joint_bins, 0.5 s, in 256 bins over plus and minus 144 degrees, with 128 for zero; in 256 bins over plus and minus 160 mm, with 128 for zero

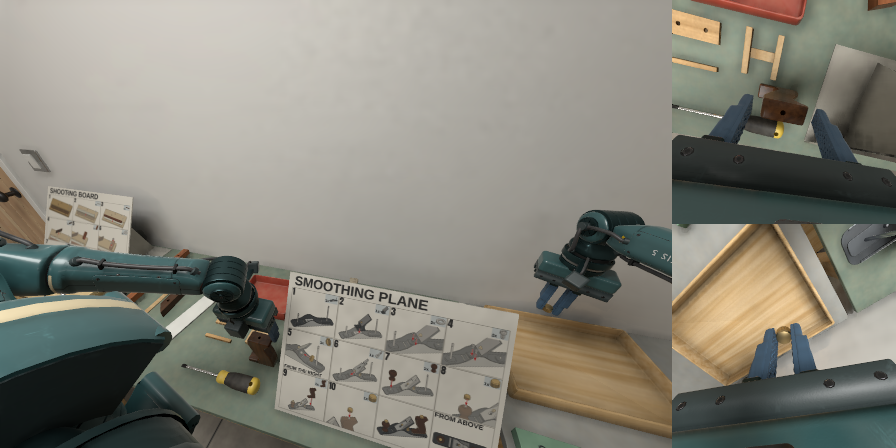R joints 92 18 -108 41 -75 80 -150, 633 -213 174, 0 0 -100, 13 99 0, 17. L joints 82 93 -108 138 60 -69 -113, 290 349 115, 17 5 -98, 27 -96 0, 70. Torso joints 496. Base. Camera 108 44 597, 74 42 -53, 49 -87 0

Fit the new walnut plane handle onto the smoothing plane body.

128 128 128 128 128 128 128 0 125 126 126 127 124 131 131 163 128 128 128 128
